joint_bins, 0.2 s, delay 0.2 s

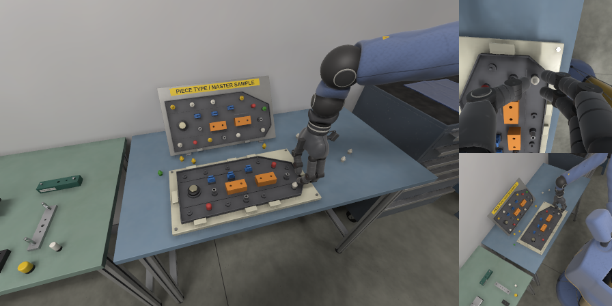R joints 121 49 -123 129 -71 14 -28, 580 -267 76, -6 2 -100, -97 -23 5, 15, tips 0 -20 176, 15 18 178, -15 18 178. Torso joints 641. Head -2 43. Camera 138 -8 596, 73 -2 -68, -3 -100 0

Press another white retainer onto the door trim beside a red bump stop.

132 134 120 115 125 130 109 25 128 128 128 128 128 128 128 128 128 128 128 128
